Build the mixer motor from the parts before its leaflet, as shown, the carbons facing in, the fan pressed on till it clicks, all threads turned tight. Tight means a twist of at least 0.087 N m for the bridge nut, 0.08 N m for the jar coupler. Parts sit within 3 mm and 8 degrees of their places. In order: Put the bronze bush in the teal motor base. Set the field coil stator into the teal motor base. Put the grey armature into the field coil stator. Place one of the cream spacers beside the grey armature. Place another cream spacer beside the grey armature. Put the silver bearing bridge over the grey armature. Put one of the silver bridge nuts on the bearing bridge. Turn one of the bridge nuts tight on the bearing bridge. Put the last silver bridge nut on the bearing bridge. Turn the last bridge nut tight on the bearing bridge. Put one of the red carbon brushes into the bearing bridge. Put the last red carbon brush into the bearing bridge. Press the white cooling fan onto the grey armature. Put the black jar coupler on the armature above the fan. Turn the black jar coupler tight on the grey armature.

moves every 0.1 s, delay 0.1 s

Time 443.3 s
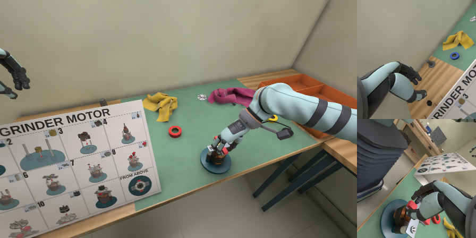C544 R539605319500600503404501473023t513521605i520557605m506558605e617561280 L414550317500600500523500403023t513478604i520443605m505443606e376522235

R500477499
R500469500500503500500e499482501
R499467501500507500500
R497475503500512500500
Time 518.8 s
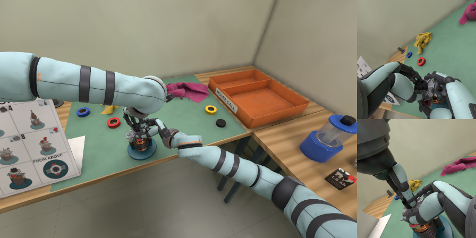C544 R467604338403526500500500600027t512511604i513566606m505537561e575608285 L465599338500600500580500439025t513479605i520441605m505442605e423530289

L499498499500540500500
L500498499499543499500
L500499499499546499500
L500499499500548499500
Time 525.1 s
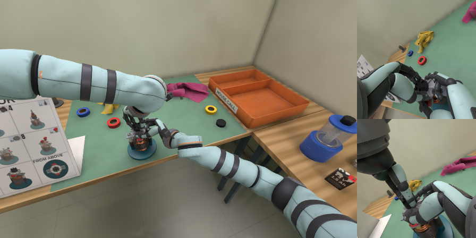C544 R467604338403525500500500600027t513512604i513566606m505537561e575608285 L465599338500600500584500446026t513481604i519442605m505443605e426528289

L500498499500520500500i500505499
L500498499500532500500
L500498499500538500500
L500498499500541500500
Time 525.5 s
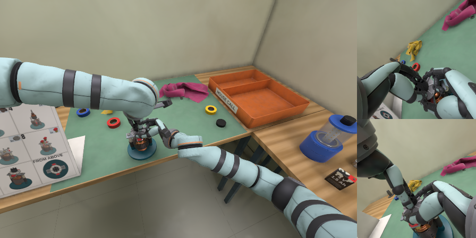C544 R467604338403525500500500600027t513512604i513566606m505537561e575608285 L465599338500600500554500416026t513480604i520442605m505443605e414533286

L500499499500544499500e462519486
L501499498500546499500
L501498498500548499500
L500498498500550499500
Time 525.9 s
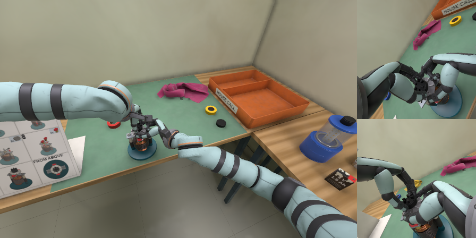C544 R467604338403525500500500600027t513511604i513566606m505537560e575608285 L465599338500600500486500401026t512480604i520442605m505443605e398541279

L500499498500551500500
L501499498500551500500
L501498498499551499500
L501498498499550499500
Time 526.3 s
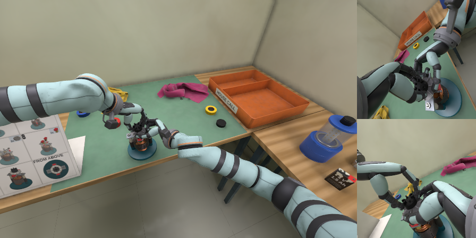C544 R467604338403526500500500600027t513511604i513566606m505537561e575608285 L465599338499600500421499439026t512480604i520442605m505442605e393548276

L501498498500548499500
L501498498500547499500
L501498498500544500500
L501498498500541500500
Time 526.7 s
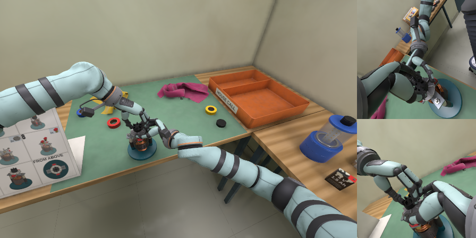C544 R467604338403526500500500600027t513511604i513566606m505537560e575608285 L465599338500600500400500498025t512480604i520442605m505442605e398556280

L501498497500537500500
L501498497500528501500
L500497498500514501500
hold
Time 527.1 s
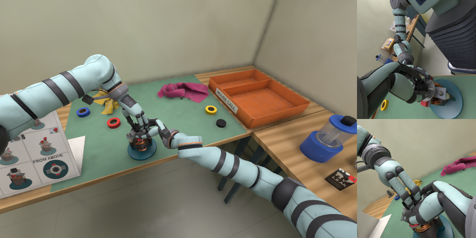C544 R467604338403525500500500600027t513511604i513566606m505537561e575608285 L465599338501600500411501545025t512481604i520443605m505443605e410558288

hold
Lt501492498i500503499m500503499
Lt500497500i500501500m500501500
Lt500501500i500499500m500499500
Lt500501500i500499500m500499500
L500498498t500501500i500498500m500498500
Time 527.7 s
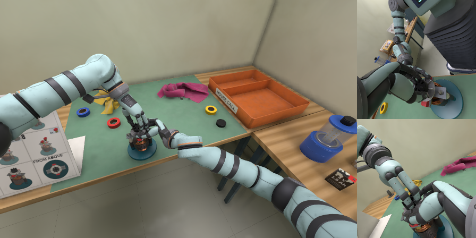C544 R467604338403525500500500600027t513511604i513566606m505537561e575608285 L465599338501600500411501545028t512483605i520442605m505442606e410558288

Lt500502500i500497500m500498500
Lt501504500i500494500m500494500
Lt501505500i500494500m500494500
Lt501503500
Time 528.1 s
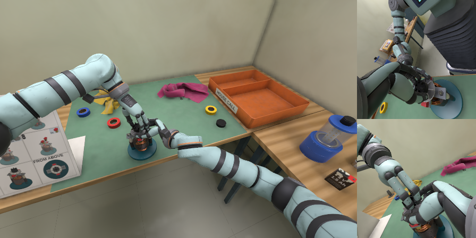C544 R467604338403525500500500600027t513511604i513566606m505537561e575608285 L465599338501600500411501545033t512485605i520439605m505439606e410558288

Lt500501500
L500499499501498500500
L500499499500485501500
L500498499500470501500
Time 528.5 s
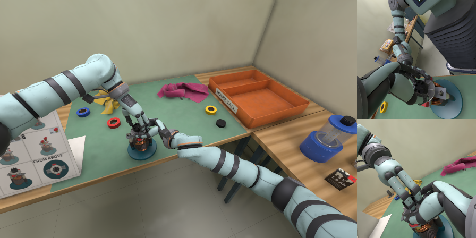C544 R467604338403525500500500600027t513511604i513566606m505537561e575608285 L465599338500600500409500541040t512488605i520435605m505435606e408558287

L500498499500460500500
L499499499500454500500
L499499499500449500500
L500498499501447499500
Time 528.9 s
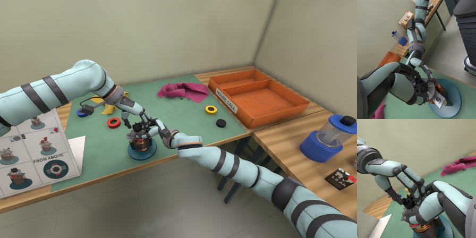C544 R467604338403526500500500600027t513511604i513566606m505537561e575608285 L465599338499600500401499488040t512487605i520435605m505435606e398556281

L501498499501446499500
L501498499501446500500
L500498499501448500500m500499500
L501498499501451500500
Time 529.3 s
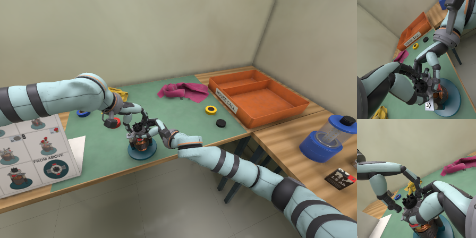C544 R467604338403525500500500600028t513511604i513567606m505537561e575608285 L465599338499600499441499419040t512487605i520435605m505435605e393546276

L501498500501455500500
L500498500501461500500
L500498499501476501500
L500498499500491501500
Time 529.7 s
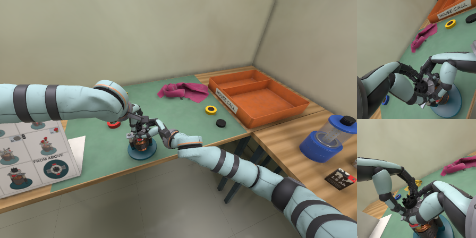C544 R467604338403525500500500600027t513512604i513566606m505537561e575608285 L465599338501600500505500400040t512488605i520435605m505434605e400540281

hold
hold
Lt501497500i500502500m500503500
Lt501494500i500505500m500505500
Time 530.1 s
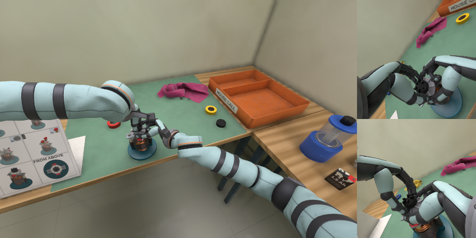C544 R467604338403525500500500600027t513512604i513566606m505537561e575608285 L465599338500600500513500401040t512487605i520435605m505434605e402539282

Lm500505500
Lt500495500i500505500m500505500
Lt500495500i500505500m500505500
Lt500495500i500505500m500505500
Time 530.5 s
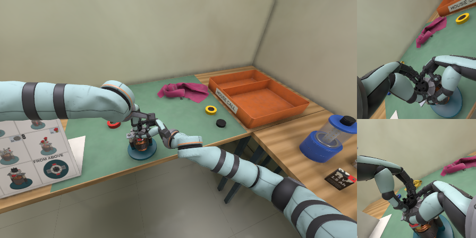C544 R467604338403525500500500600027t513512604i513566606m505537561e575608285 L465599338500600500513500401029t513482605i520440605m505440605e402539282

Lt500498500i500501500m500501500
Lt501493498i499503499m500503498
Lt501487497i499505499m500505498
Lt501486496i499507498m500506497
L501499499500501500500t501486496i499508498m500508497
L501499499500508500500m500508498
L500498499500518500500
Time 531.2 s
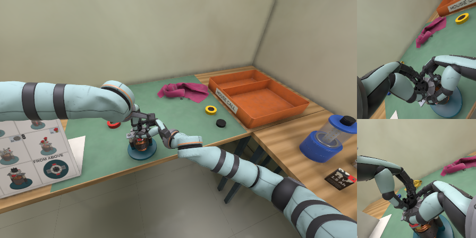C544 R467604338403525500500500600027t513512604i513566606m505537561e575608285 L465599338500600500512500401025t512480604i520442605m505442605e402539282

L500498498500524500500
L500498498500527500500
L501498499500530499500
L501499499500531499500
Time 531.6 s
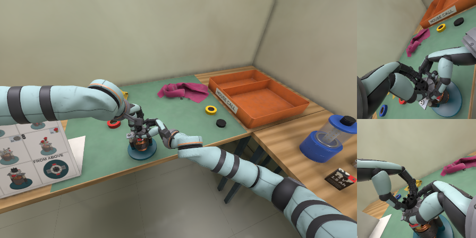C544 R467604338403526500500500600027t513511604i513566606m505536560e575608285 L465599338499600500479500402025t514479604i520442605m505442605e397542278

L501499499500531500500
L501498498500532500500
L501498498500531500500
L501498498500529500500t497487497
